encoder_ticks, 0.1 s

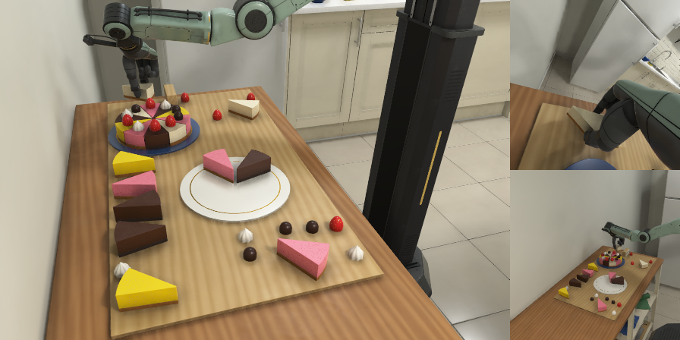R joints 7 52 44 -37 -106 101, 728 -209 73, 0 0 -100, -43 -90 0, 21, tips 19 28 149, 20 83 150, 8 53 83, -13 50 74. Torso joints 666. Base. Camera 753 1066 579, -25 -80 -55, -96 29 1
2132,2644,2547,1631,846,3199,21,19,28,149,20,83,150,8,53,83,-13,50,74,666,0,0,2048

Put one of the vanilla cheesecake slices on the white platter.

2132,2645,2557,1629,836,3191,6,20,33,148,21,79,149,8,53,81,-13,50,72,666,0,0,2048
